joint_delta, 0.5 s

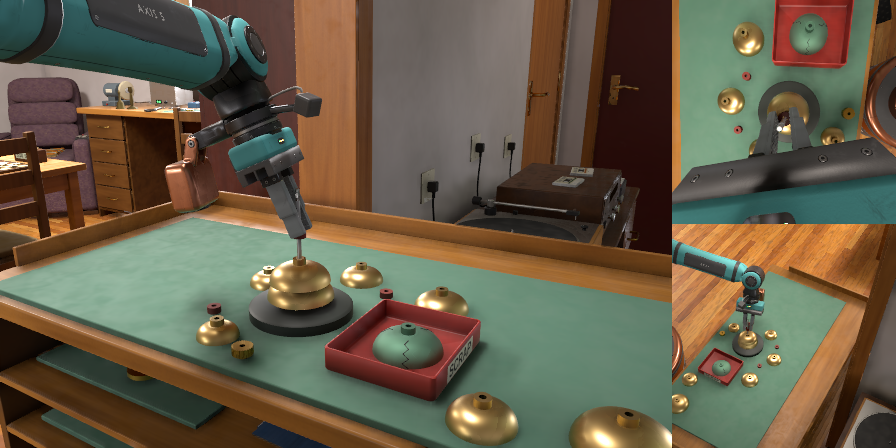R joints -10 7 91 -23 82 -89, 735 34 134, 8 -38 -92, -98 -22 0, 17. Camera 137 -337 341, 85 45 -28, 47 -89 -1

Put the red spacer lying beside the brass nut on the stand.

R500502529499470512484
